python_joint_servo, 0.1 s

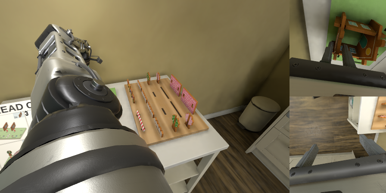R joints 115 5 -89 81 114 -97 77, 401 46 347, 0 0 -100, 0 100 0, 110. L joints 52 99 -104 34 -52 70 -81, 46 795 110, -17 3 -99, -16 -99 0, 24. Torso joints 405. Base. Head 64 39. Camera 78 77 519, 34 70 -63, 90 -44 0
right.servo_j([2.006, 0.088, -1.558, 1.408, 1.992, -1.687, 1.349])
right.gripper.move(0.110)
left.servo_j([0.906, 1.736, -1.807, 0.599, -0.910, 1.227, -1.417])
left.gripper.move(0.024)
torso.move(0.405)
base.move(0.000, 0.000, 0.000)
head.move(1.118, 0.679)

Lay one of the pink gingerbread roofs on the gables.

left.servo_j([0.866, 1.797, -1.650, 0.661, -1.019, 1.283, -1.375])
